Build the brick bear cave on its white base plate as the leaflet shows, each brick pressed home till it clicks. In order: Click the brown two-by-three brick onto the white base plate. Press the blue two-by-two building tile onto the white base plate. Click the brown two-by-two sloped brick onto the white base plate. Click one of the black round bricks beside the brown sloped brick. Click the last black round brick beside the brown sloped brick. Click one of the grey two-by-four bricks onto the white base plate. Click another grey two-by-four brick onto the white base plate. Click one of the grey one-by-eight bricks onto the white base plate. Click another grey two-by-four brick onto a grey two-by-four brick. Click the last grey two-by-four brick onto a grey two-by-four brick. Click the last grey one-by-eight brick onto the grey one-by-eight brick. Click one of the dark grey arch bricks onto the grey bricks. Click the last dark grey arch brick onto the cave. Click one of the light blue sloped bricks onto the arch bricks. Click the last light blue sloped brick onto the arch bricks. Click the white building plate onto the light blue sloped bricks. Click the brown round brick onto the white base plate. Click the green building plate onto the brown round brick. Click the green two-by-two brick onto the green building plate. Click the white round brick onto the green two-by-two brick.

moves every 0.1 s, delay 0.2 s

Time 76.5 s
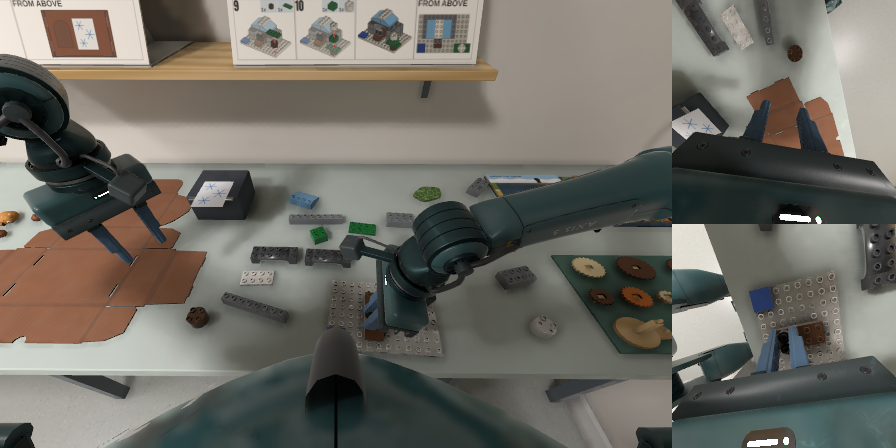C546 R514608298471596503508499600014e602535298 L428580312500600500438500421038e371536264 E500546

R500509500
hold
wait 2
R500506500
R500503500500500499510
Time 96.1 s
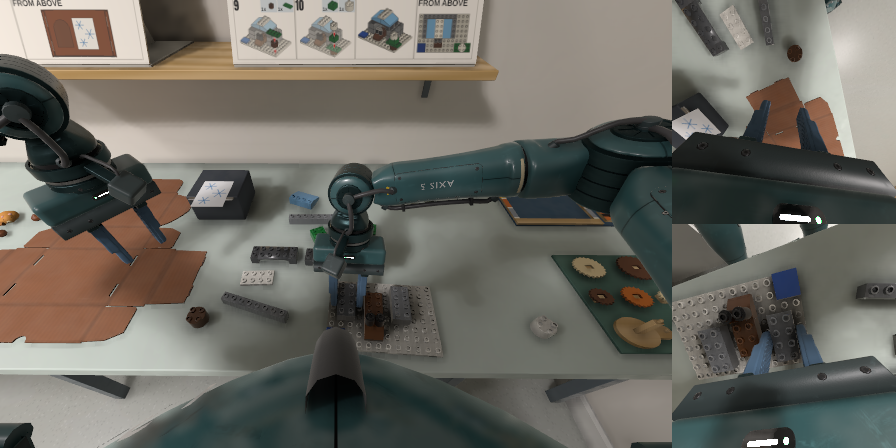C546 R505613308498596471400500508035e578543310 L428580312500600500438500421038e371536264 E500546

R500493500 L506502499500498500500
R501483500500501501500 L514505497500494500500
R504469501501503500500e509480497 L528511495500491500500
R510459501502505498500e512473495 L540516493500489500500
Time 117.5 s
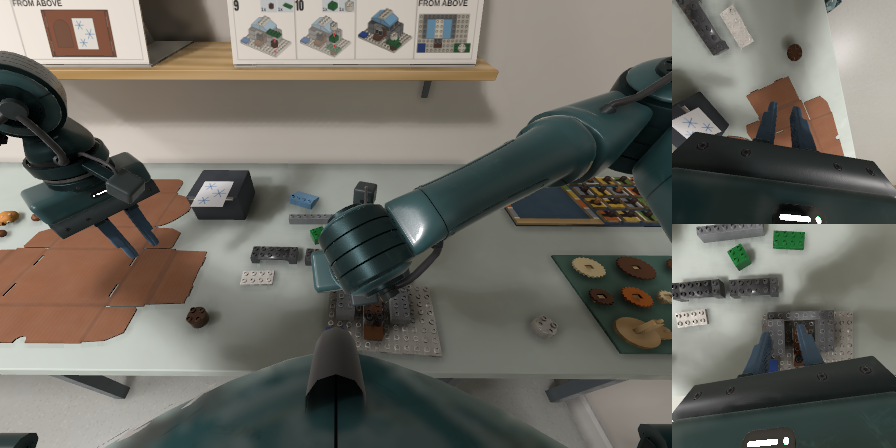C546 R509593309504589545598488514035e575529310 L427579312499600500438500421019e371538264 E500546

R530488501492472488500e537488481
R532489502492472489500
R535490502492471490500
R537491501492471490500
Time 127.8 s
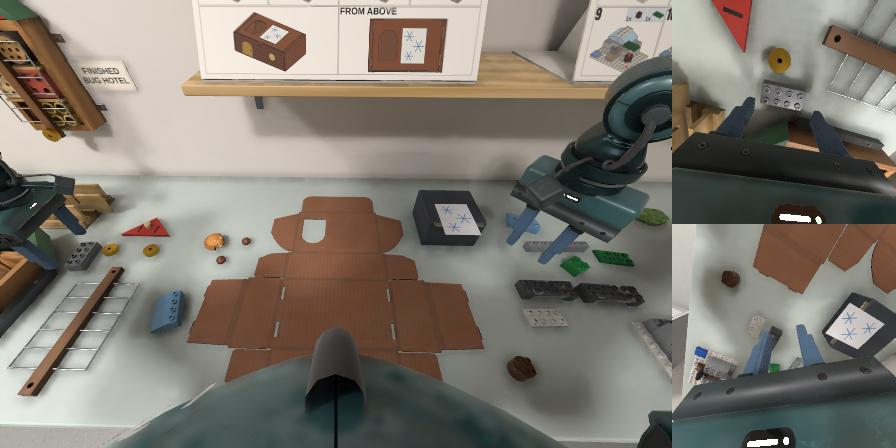C546 R573581312501600501437500578035e629533263 L364606334500600500508500400078e369545259 E500546

L506505502
L507509503
L505512502499499500500
L503513501
L501512500500500500500
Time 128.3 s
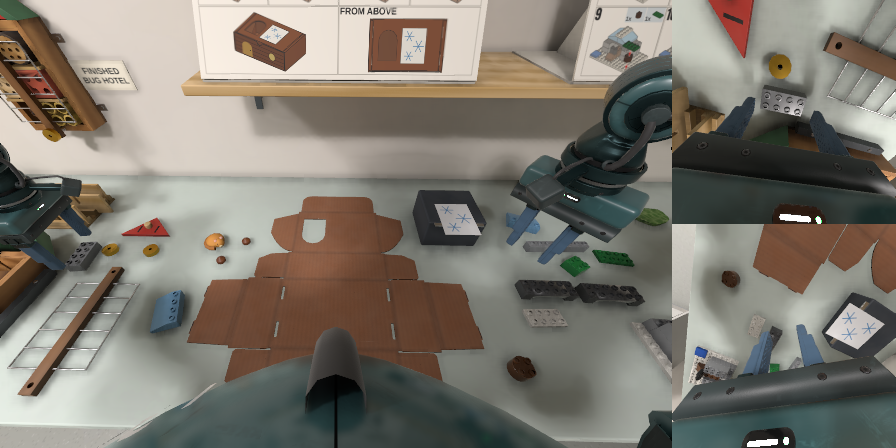C546 R573581312501600501437500578035e629533263 L366608334500600500509500400078e370545260 E500546

L500509500
L500506500
hold
hold
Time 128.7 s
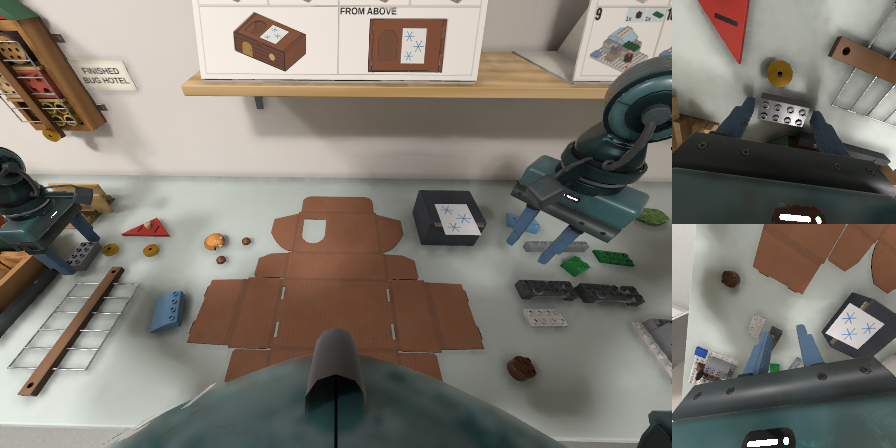C546 R573581312501600501437500578035e629533263 L367613335500600500509500400078e370547261 E500546

hold
L500500500500500500460
L500500500500500500460
L500500500500500500460
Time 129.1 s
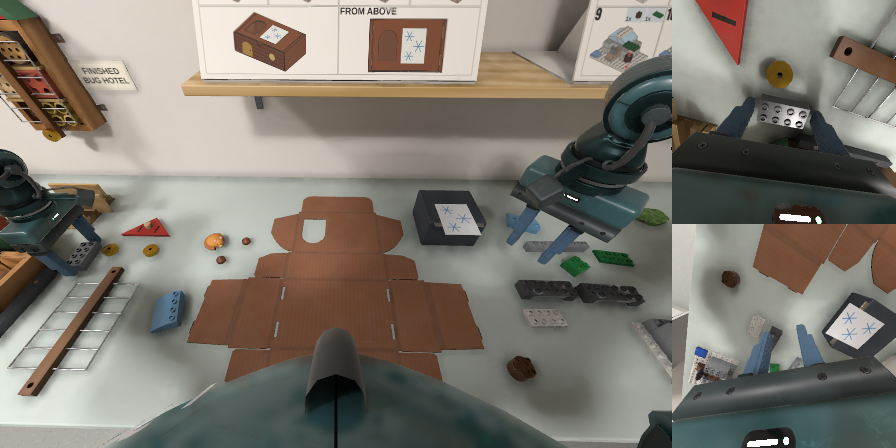C546 R573581312501600501437500578035e629533263 L367614335500600500509500400078e370547261 E500546

L500500500500500500460
L500500500500500500490
L500500500500500500490
L500500500500500500490
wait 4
L500493500
L501485500
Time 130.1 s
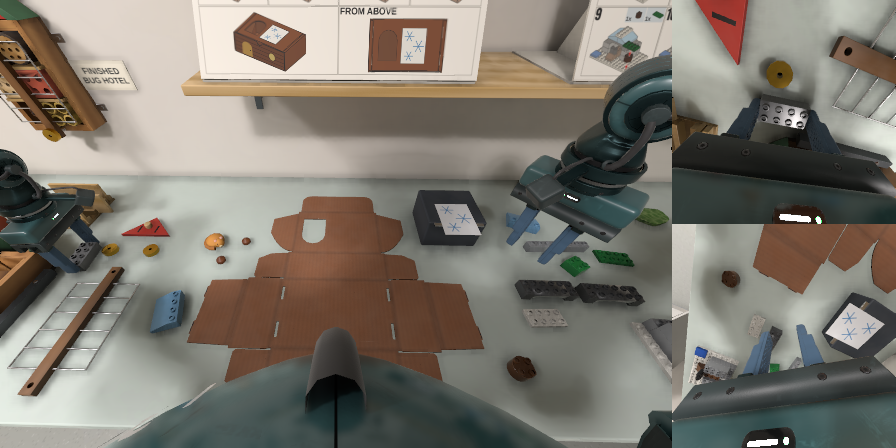C546 R573581312501600501437500578035e629533263 L367614335500600500509500400062e370547261 E500546

L503472500500502500500
L508462498500504500500
L520458494500510500500
L532461489500515500500
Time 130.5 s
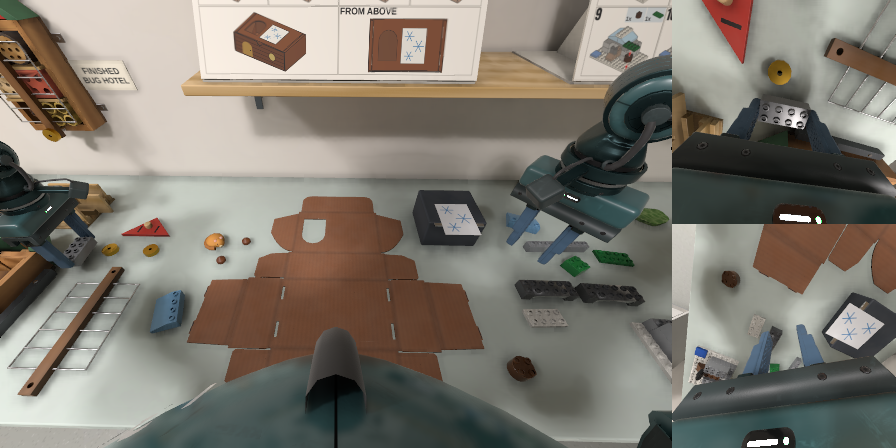C546 R573581312501600501437500578035e630533263 L367607335500600500508500400062e370546260 E500546

L541468486500516500500
L546475483499516499500
L550481482499516499500
L551485482500515499500
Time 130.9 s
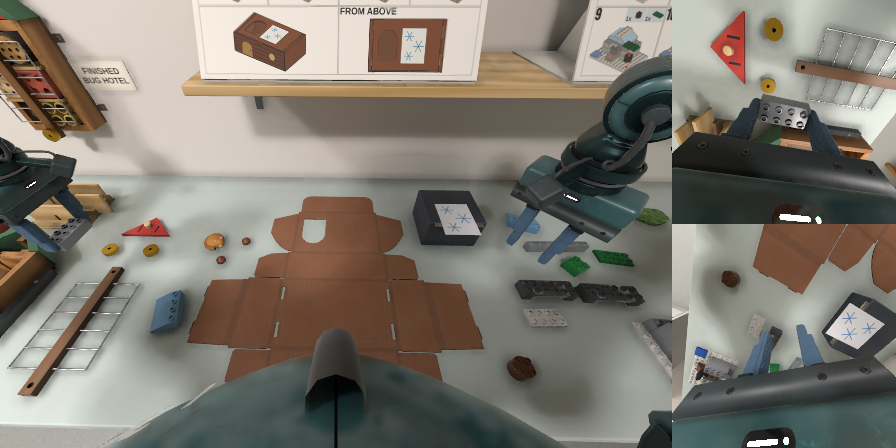C546 R573581312501600501437500578035e629533263 L379591330499600501490501401062e368542256 E500546

L552488482500514499500
Re500501500 L553490481499514499500e502495508
L552493482499515499500e504495512
L549494483500516499500e505495514
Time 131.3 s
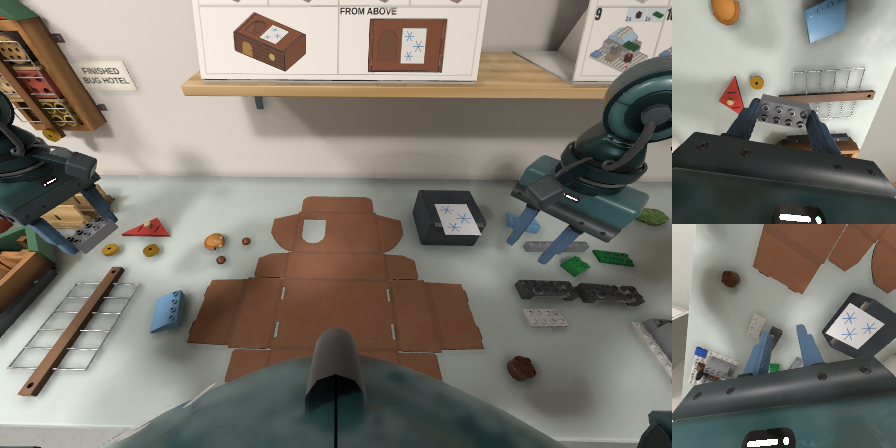C546 R573581313501600501437500578035e629533263 L400584322499600501468501405062e368542255 E500546

L543496484499516499500
L535497487499514499500
L524499492500510499500
L514500495500506500500
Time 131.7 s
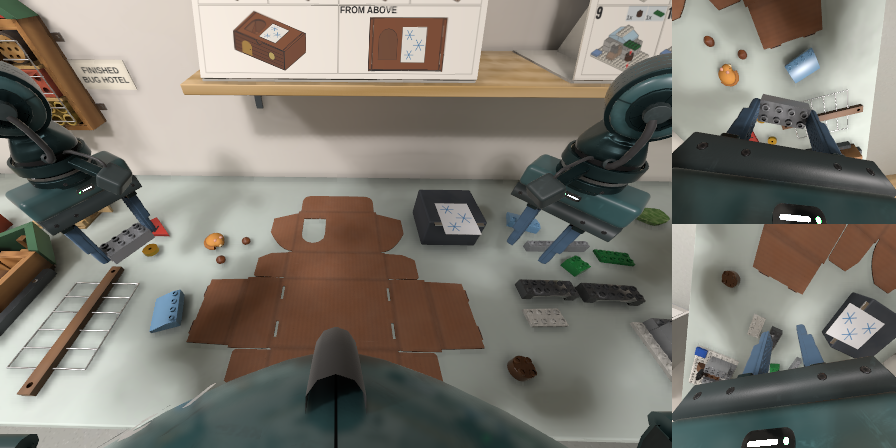C546 R573580312501600501437500578035e629533263 L421581315499600500447500415062e370539261 E500546

L506500497500503500500
L502500499
hold
hold
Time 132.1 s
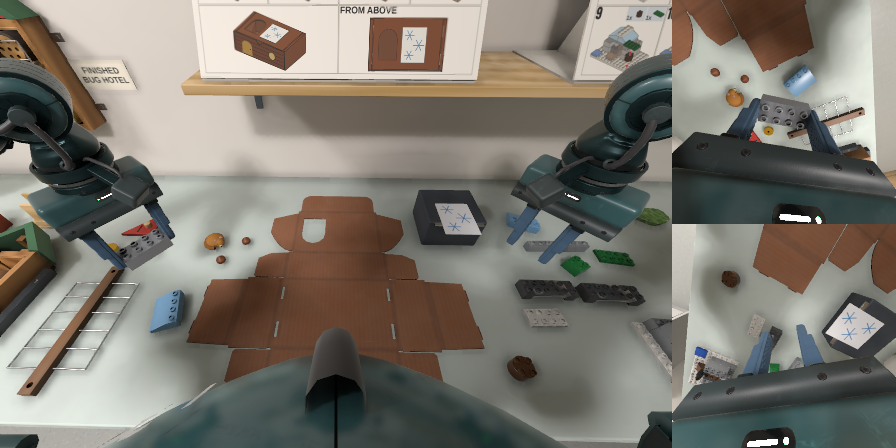C546 R573580312501600501437500578035e629533263 L428581312499600500438500421062e371539264 E500546

hold
B500498500
B499495500
B499492500
B498490500
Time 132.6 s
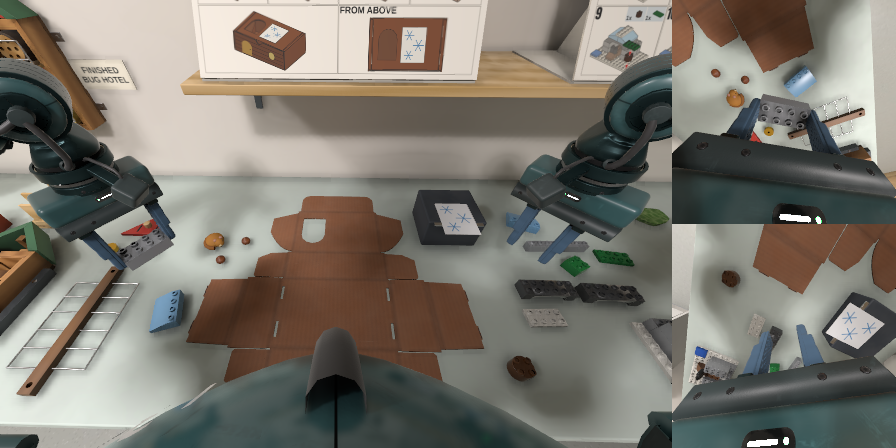C546 R573580312501600501437500578035e629533263 L428581312500600500438500421062e371539264 E500546

B498487500
B498485500
B497483500
B497480499
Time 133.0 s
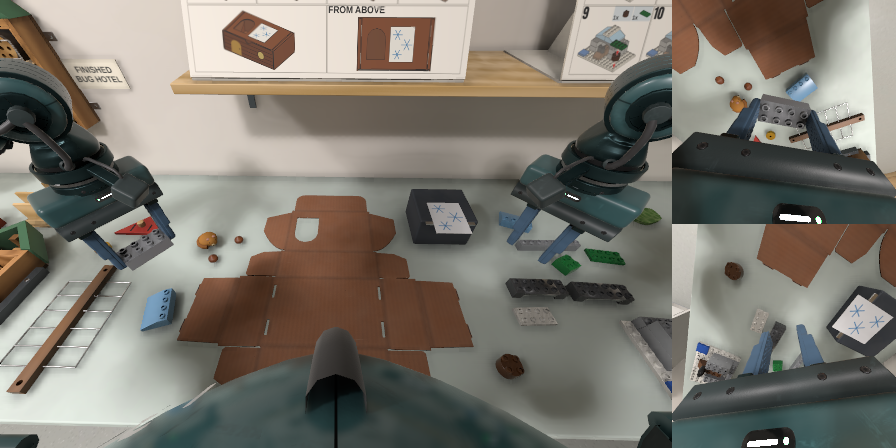C546 R573580312501600501437500578035e629533264 L428581312500600500438500421062e371539264 E500546

B497478499
B496476500
B496474500
B496472500
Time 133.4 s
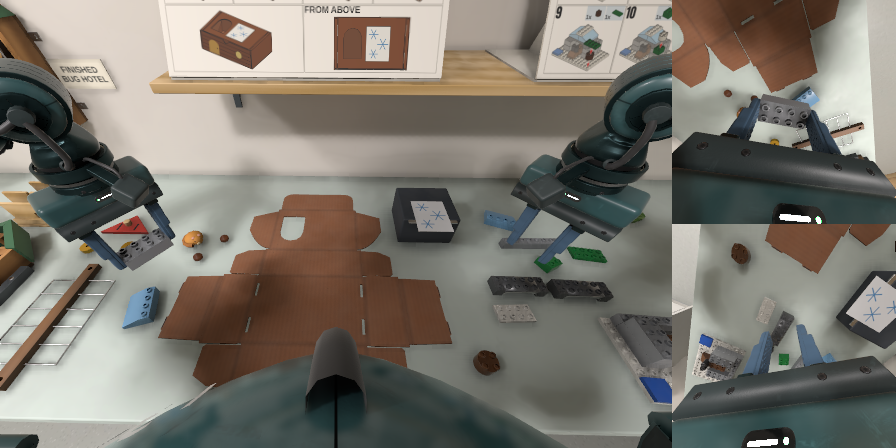C546 R573580312501600501437500578035e628533264 L428581312500600500438500421062e370539264 E500546

B496470499
B495469499
B494467500
B494465500
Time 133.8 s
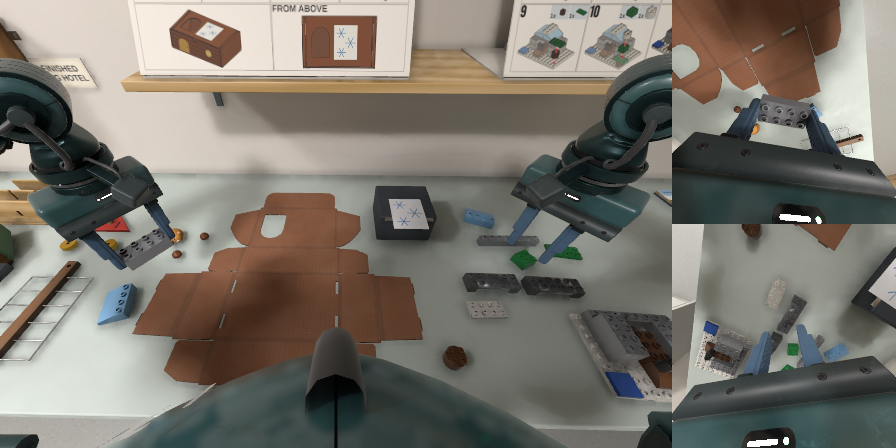C546 R573580312501600501437500578035e628533264 L428581312500600500438500421062e370539264 E500546

B495464499
B495463499
B494462500
B494461500
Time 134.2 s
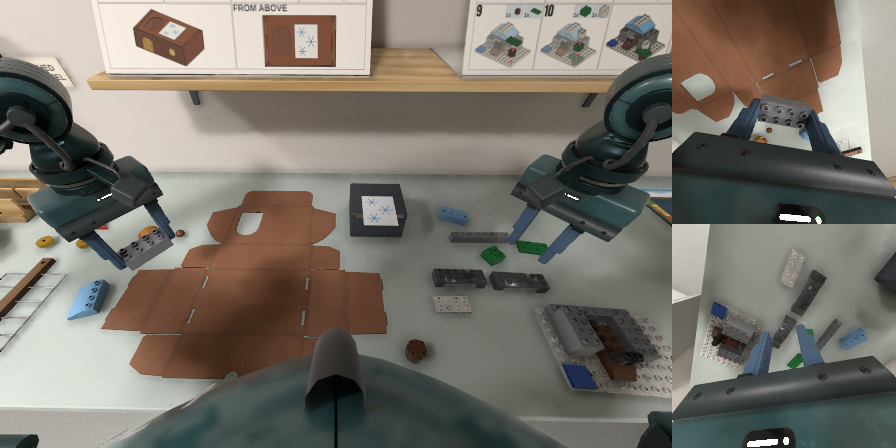C546 R573580312501600501437500578035e627533264 L428581312500600500438500421062e369539264 E500546

B494460499
B494460499
B493460500
B493460500
